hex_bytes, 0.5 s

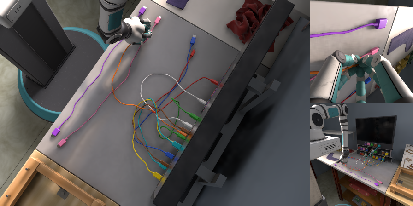R -29 1235 588, 49 78 40, 86 -51 -6, 6, tips 0 -17 145, 6 -5 143, 6 7 144, -5 4 144, -17 -1 144. Base. Camera 1274, 1 98 22, 100 -1 0

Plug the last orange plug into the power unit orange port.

6E7A415C95C4694AEAFFF80080080080080080080080080080F7EE7F28047E8804800800800
